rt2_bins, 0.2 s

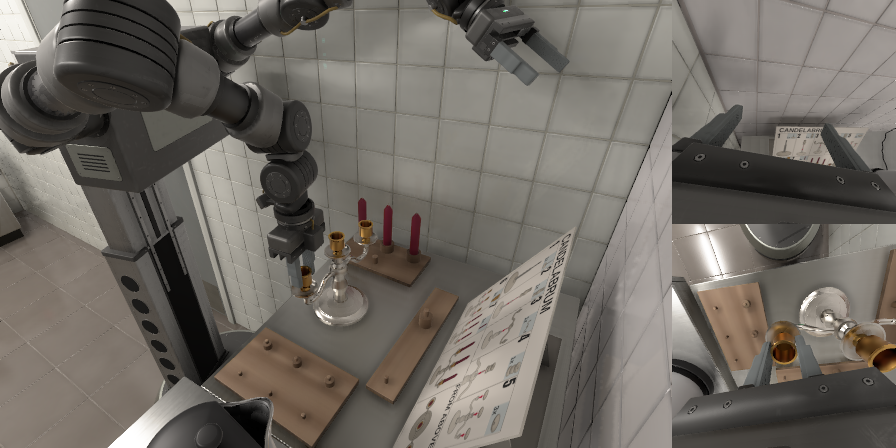R 485 -192 1038, 0 0 -100, 19 98 0, 32. L 845 4 1371, 75 -40 -53, -46 -89 2, 110. Camera 742 -690 1507, -29 79 -54, 95 31 -5

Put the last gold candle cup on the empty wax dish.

0 129 129 128 127 129 64 205 128 128 128 128 128 128 0
